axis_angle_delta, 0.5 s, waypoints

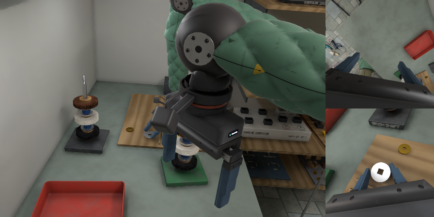R 412 -795 33, 71 -7 -71, -10 -100 0, 55. L 825 -125 475, 0 0 -100, 0 -100 0, 110. Base. Camera 1091 112 777, -56 -68 -48, -79 61 6

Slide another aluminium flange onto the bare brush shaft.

right position: 1.7 -0.8 13.1; rotation: 0.04 0.06 -1.00 0.5; gripper: 4.5
left position: 0.0 0.1 0.0; rotation: -0.81 -0.59 0.01 0.1
base: 0.0 0.0 0.0
